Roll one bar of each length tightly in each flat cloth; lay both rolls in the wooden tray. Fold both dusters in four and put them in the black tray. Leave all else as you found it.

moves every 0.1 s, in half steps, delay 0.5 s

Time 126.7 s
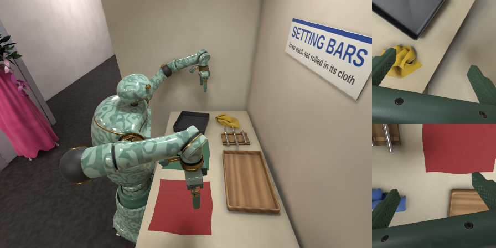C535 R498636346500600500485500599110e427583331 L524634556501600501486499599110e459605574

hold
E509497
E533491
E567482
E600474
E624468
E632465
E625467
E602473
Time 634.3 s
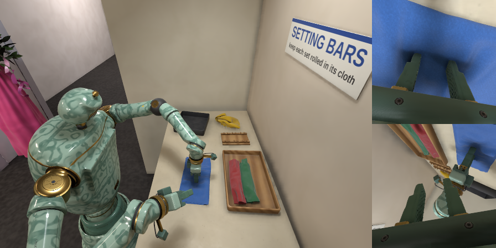C535 R493646354560547565425562524029e405641276 L504693407500600500486500401040e459613457

hold
L500494500
L498490500
L498486500
L498482500
L500480500
L500482502
hold
L498496500
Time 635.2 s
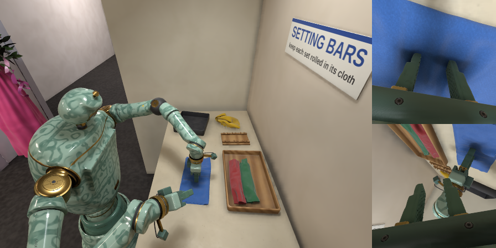C535 R493646354560547565425562524029e405641276 L504692407500600500486500401040e459612457

hold
hold
R495512514501512508503
R492524529503526516500
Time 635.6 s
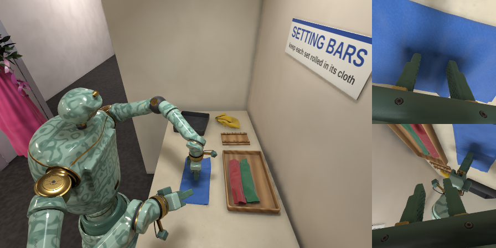C535 R493646354560547565425562524029e405641276 L504688407500600500486500401040e458610457

R490526537505532520500
R492526537505530520500
R492528537503530520500
R492528535503532520503
R490526535503532520500
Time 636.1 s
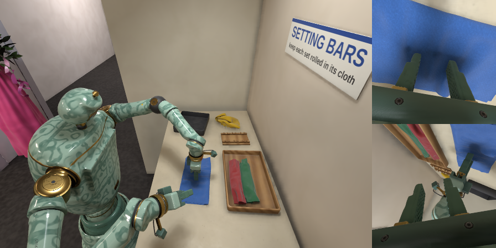C535 R492648356562549561425559528032e405641276 L504688407500600500486500401040e458610457

R488528535505530522500
R490528535505530522500
R490528537503532520500
R488528537503532520500
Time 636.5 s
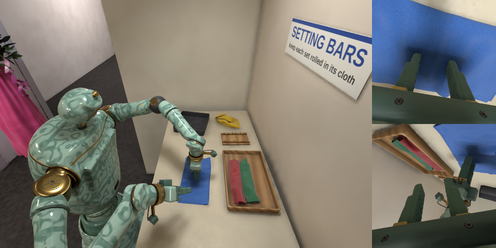C535 R491654363567557548425547547035e412642279 L504688407500600500486500401040e458610457

R488528535503530522504
R488526535503530522500
R488526537503532520505
R488528537505532520500
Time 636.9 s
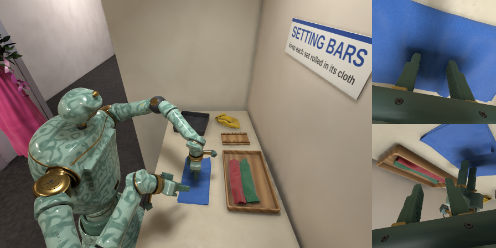C535 R489661371567566533434533567035e425644288 L504688407500600500486500401040e458610457

R490526537505532520500
R490528539505532518500
R493530543505532516500
R495532548507532516500
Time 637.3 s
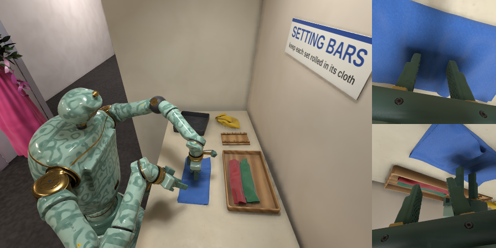C535 R487667379562575521446523581040e436642299 L504688407500600500486500401040e458610457

R497534550507532516503
R499532552507532514500
R499532552507534514500
R499532552507534514500
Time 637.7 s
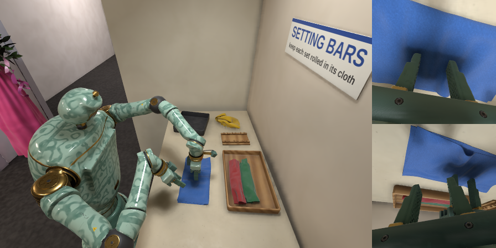C535 R485672386557582511462514591040e442641307 L504688407500600500486500401040e458610457

R499534552507534514500
R499532552509532513500
R499530550509530511503
R498518530505518508500
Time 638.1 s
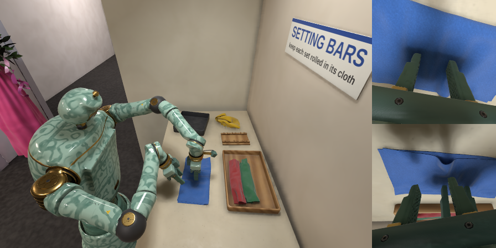C535 R485679396549587502483507598043e449639321 L504688407500600500486500401040e458610457

R499506512502506502500
hold
hold
R500498500500500500500
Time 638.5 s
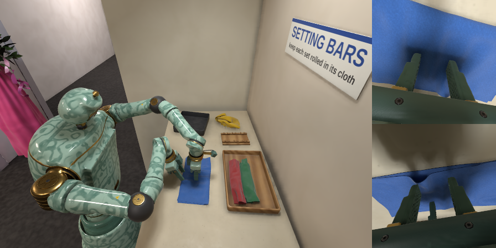C535 R485688409538592495510501599045e454639339 L504688407500600500486500401040e458610457

hold
hold
hold
hold
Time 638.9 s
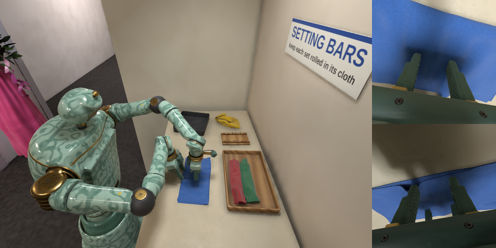C535 R485688410537593495513500599046e454640341 L504688407500600500486500401040e458610457

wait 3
R502504500
R504508500
R502510500
R502508500
R502508500
R502508500
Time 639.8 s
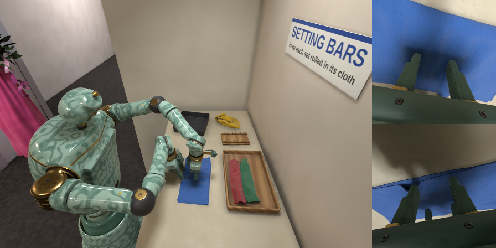C535 R485688410537593495513500599046e454639341 L504688407500600500486500401040e458610457

hold
R500502500
hold
hold
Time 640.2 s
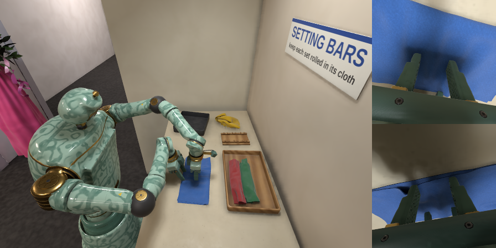C535 R486691410537593495513500599046e454641341 L504688407500600500486500401040e458610457

R498498500500500500497
R498500500
R500502500
R500504500
R498504500
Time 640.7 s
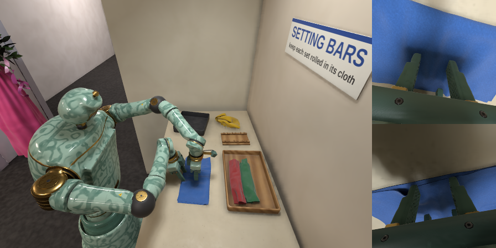C535 R487692410537593495513500599046e454642341 L504688407500600500486500401040e458610457

R498506500
R498506500500500500503
hold
R500506500498500500492
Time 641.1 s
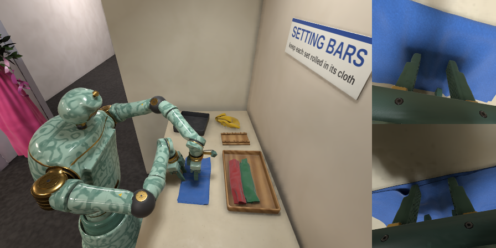C535 R487692410537593495513500599043e454642341 L504688407500600500486500401040e458610457

R498504498
hold
hold
hold
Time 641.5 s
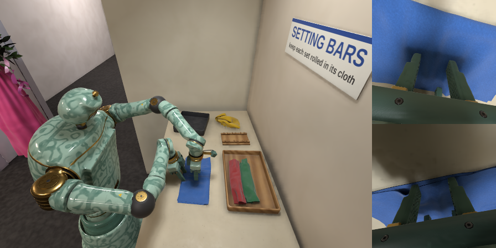C535 R487692410537593495513499599045e453642341 L504688407500600500486500401040e458610457

hold
R500506500500500502503
hold
R500504498500500500492
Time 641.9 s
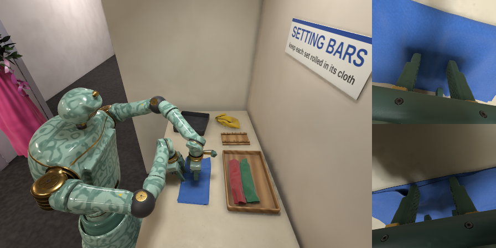C535 R486692410538592495513500599046e454642341 L504688407500600500486500401040e458610457

hold
hold
R498504500498500500503
R498504500498500500497
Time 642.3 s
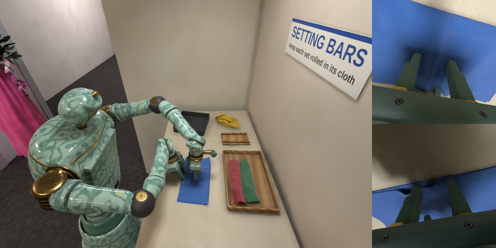C535 R487692410537593495513499599040e454642341 L504688407500600500486500401040e458610457

hold
R500506498
hold
R500504498500500502493
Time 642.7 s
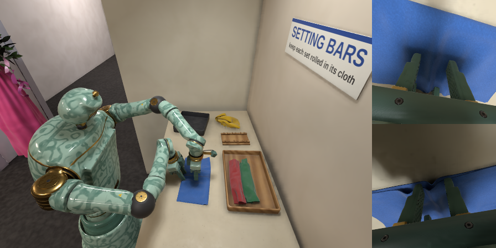C535 R487692410538593496513499599032e454642341 L504688407500600500486500401040e458610457

hold
R500506498500500500496
hold
R498504498498500500494
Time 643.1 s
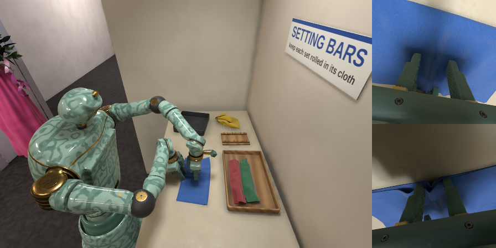C535 R486692410538592495513500599030e454642341 L504688407500600500486500401040e458610457

hold
R500506498498500502496
hold
R500504498500500500496
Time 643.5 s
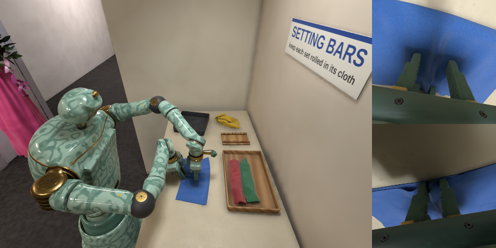C535 R487692410538593496513499599019e453642341 L504688407500600500486500401040e458610457

hold
R500506498500502500497
hold
hold
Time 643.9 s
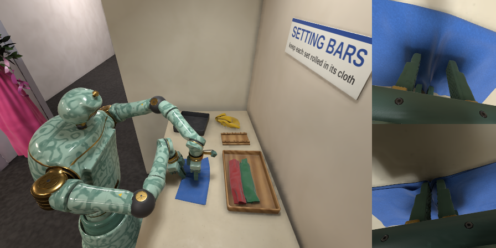C535 R486692410537593495513500599011e454642341 L504688407500600500486500401040e458610457

R500506498
R500504498498500502497
hold
hold
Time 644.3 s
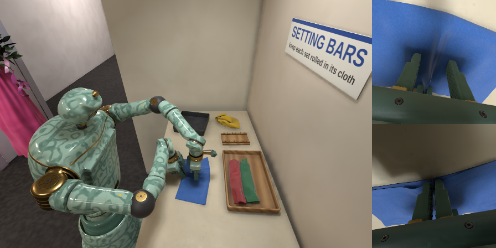C535 R486692410538592496514499599006e454642341 L504688407500600500486500401040e458610457

hold
R498502500 L498502500500500504500
R500500500 L498504500501500508500
R500496500 L496506500499500510500
R500494500 L496506500499500510500
R500492500 L496504500501500512500
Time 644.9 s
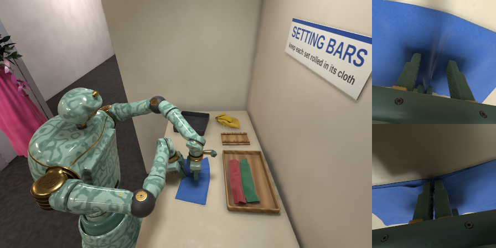C535 R487692410537593495514500599005e454642341 L504688407500600500486500401040e458610457

R500490500 L496506500503500512500
R500490500 L498506500501500510500
R500490500 L498506500501500510500
R500490500 L496506502501500510500
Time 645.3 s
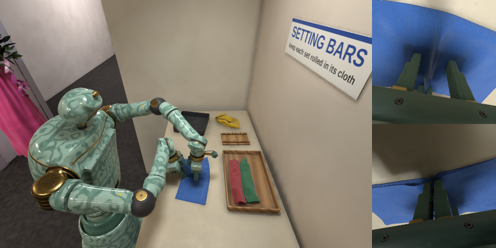C535 R487691410537593495514500599004e454641341 L504689407496600500486500401040e458612456

R500492500 L496504500501500510500e501528492
R500494500 L496502500e502518498
hold
hold
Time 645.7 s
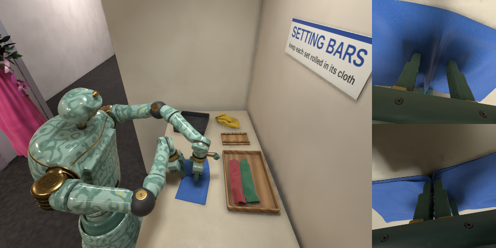C535 R487689410537593495514500599004e454640341 L503690407487599501486499401040e459617453

hold
L500500500500500500492
hold
L498500500500500500497
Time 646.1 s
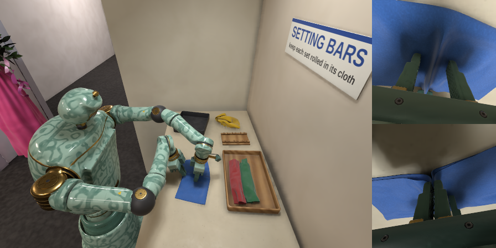C535 R487688410537593495514500599004e454639341 L503691407481598501487498401040e459621451

L498498500
hold
hold
L500500500500500500492
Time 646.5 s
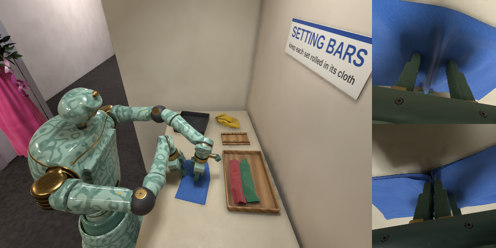C535 R487688410537593495514500599004e454639341 L503691407481598501487498401033e459621451

hold
L498498500500500500497
L498498500
hold
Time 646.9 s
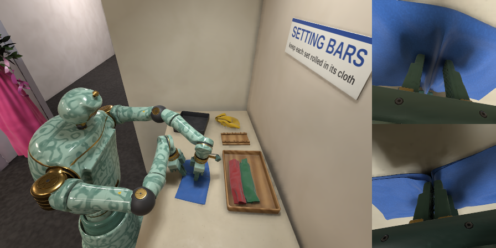C535 R487688410537593495514500599004e454639341 L503691407481598501487498401030e459620451

L498500500500500500492
hold
hold
L500498500
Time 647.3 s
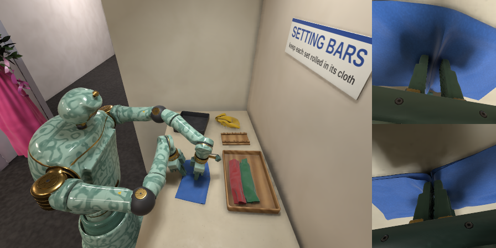C535 R487688410537593495514500599004e454639341 L503691407481598501487498401019e459620451

L500498500500500500496
hold
L498500500500500500497
hold
hold
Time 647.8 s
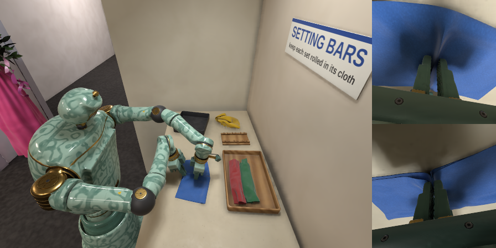C535 R487688410537593495514500599004e454639341 L503691407481598501487498401011e459621451

hold
hold
hold
hold
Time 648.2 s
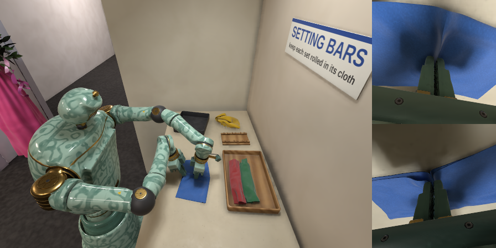C535 R487688410537593495514500599004e454639341 L503691407481598501487498401003e459621451

hold
R498486500499500490500 L500482500499500490500
R498474500499500482500 L500464500499500482500
R498466500499500478500 L498454502499500478500
R498468500499500480500 L498454500499500480500
R500464500499500486500 L500454500499500486500
R500460500499500492500 L502456500499500492500
R502456500500500496500 L502456500
R502456500 L502456500
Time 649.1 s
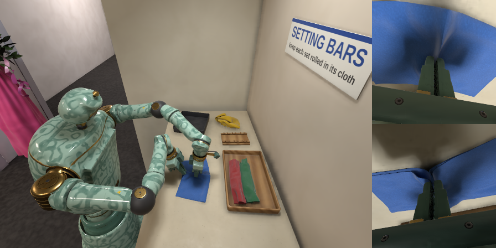C535 R487685410545589495513499599004e454637341 L503687407489599500487499401003e459616455

R502456500 L502456500
R502456500 L502456500500500498500
R502456500e498476502 L502454500
R502456500500500498500e498478502 L502456500
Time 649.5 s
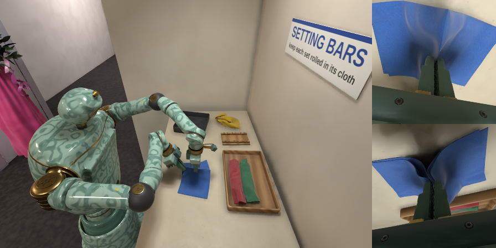C535 R487677410553585494513499599004e454632340 L503678407498600500486500401003e457607460

R502456500e498474502 L502456500
R502456500e498472502 L502458500
R504454500 L504454500
R502454500 L502454500
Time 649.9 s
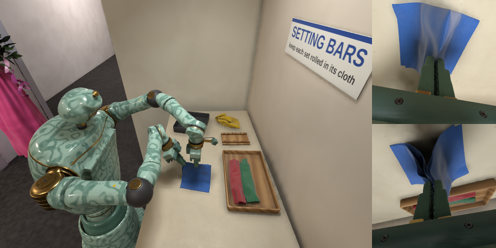C535 R488668410553585494513499599004e454626340 L504668407499600500487499401003e456602459

R502454500500500498500 L502456500500500498500
R502460502 L502460500
R502474502 L500474500
R500490500
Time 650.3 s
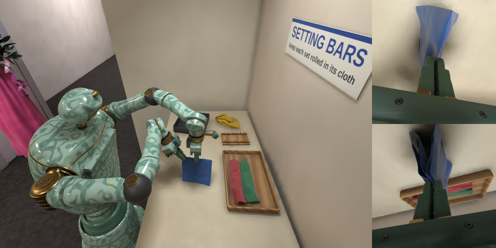C535 R489659410554584494513499599004e454621341 L504659407499600500487500401003e454598458

hold
hold
hold
hold
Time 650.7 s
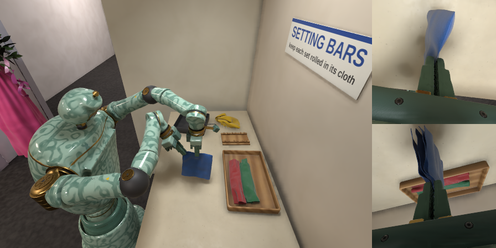C535 R490650410554584494513499599004e453614341 L505650407500600499487499401003e452595456

R498498500500500500516
hold
hold
hold
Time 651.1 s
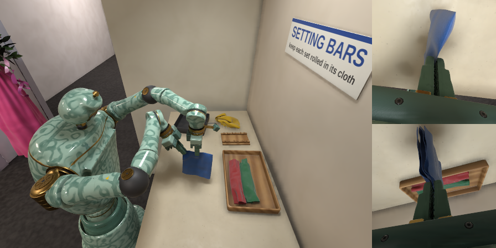C535 R490650410554584494513499599004e453614341 L505650407500600500487500401003e452595456

hold
hold
hold
hold
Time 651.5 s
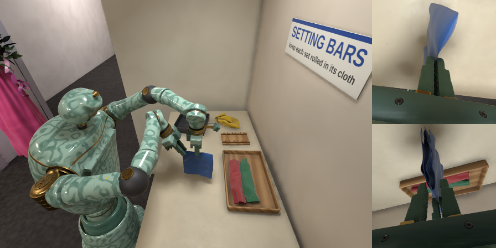C535 R490650410554584494513499599020e453613341 L505650407500600500487500401003e452595456

hold
R480472495500496498503
R463446486500492496505
R466452466499482492500e489486453
